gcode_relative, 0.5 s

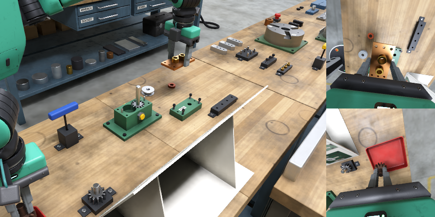R 641 -297 114, 0 0 -100, -35 -94 0, 13. L 649 349 160, 0 -1 -100, 97 -24 0, 58. Camera 984 -468 580, -34 74 -58, 88 46 7

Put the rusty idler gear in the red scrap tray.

T1 G91 G1 X3.2 Y-31.0 Z-2.7 A-0.1 B0.0 C5.9 S0.4
T2 G91 G1 X0.0 Y0.0 Z0.0 A0.0 B0.0 C0.0 S47.6
